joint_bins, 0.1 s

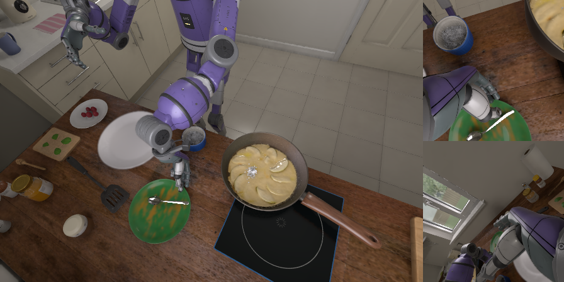R joints 41 30 -4 135 -122 68 -83, 461 -68 1195, 16 98 -11, 95 -18 -26, 96, tips 15 -12 123, 21 106 124, 4 106 125, -13 107 122. L joints 86 23 -59 42 50 -85 -146, 653 306 910, 63 32 -71, 70 17 70, 16, tips 15 -31 124, 24 -62 126, 6 -63 125, -10 -40 66. Torso joints 482. Camera 777 532 1508, -44 -31 -85, -45 89 -9

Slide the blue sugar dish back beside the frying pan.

128 128 128 128 128 128 128 255 128 128 128 128 128 128 128 128 128 128 128 128 127 131 129 136 129 125 133 47 128 130 128 128 126 128 127 126 128 128 128 128 128
